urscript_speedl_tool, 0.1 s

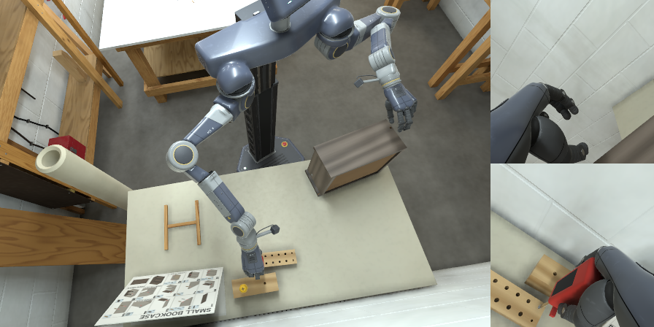R -31 1062 39, 6 100 0, 15 -1 -99, 35, tips 15 23 124, 16 72 125, 3 73 125, -14 65 122, -28 87 110. L 486 833 499, 27 86 -44, -19 49 85, 44, tips 15 -17 124, 23 -76 125, 6 -76 125, -10 -41 66, -21 -39 60. Base. Camera 2031, -7 91 40, 100 8 0

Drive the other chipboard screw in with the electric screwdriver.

speedl(in_tool([0.005, -0.002, 0.010, 0.00, 0.00, 0.00]), a=5) # right
rq_move(201) # right
set_thumb([0.000, 0.000, 0.000]) # right
set_index([0.000, 0.000, 0.000]) # right
set_middle([0.000, 0.000, 0.000]) # right
set_ring([0.000, 0.000, 0.000]) # right
set_little([0.000, 0.000, 0.000]) # right
speedl(in_tool([-0.004, 0.003, -0.001, 0.00, 0.00, 0.00]), a=5) # left
rq_move(140) # left
set_thumb([0.000, 0.000, 0.000]) # left
set_index([0.000, 0.000, 0.000]) # left
set_middle([0.000, 0.000, 0.000]) # left
set_ring([0.000, 0.000, 0.000]) # left
set_little([0.000, 0.000, 0.000]) # left
set_base([0.000, 0.000, 0.00])
